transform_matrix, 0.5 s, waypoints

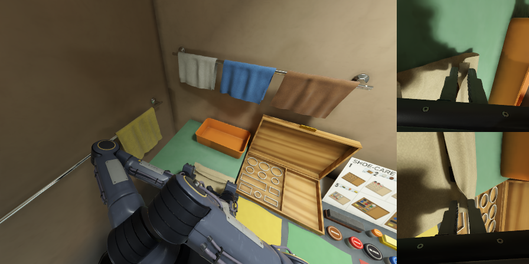R 377 -67 34, 75 -14 -64, 63 -13 76, 14. L 414 150 37, 74 -13 -66, 65 -12 75, 14. Base. Head 15 45. Camera 51 23 736, 68 18 -71, 26 -97 0
right matrix: 0.188 0.632 0.752 0.377 0.982 -0.127 -0.139 -0.067 0.008 0.764 -0.645 0.034; gripper: 0.014
left matrix: 0.177 0.652 0.738 0.414 0.984 -0.117 -0.132 0.150 0.000 0.749 -0.662 0.037; gripper: 0.014
base: 0.000 0.000 0.000
head: 0.260 0.787

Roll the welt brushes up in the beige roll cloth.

right matrix: 0.194 0.724 0.662 0.351 0.981 -0.150 -0.124 -0.060 0.010 0.674 -0.739 0.046; gripper: 0.018
left matrix: 0.181 0.757 0.628 0.392 0.984 -0.139 -0.116 0.155 0.000 0.639 -0.769 0.048; gripper: 0.018
head: 0.263 0.786
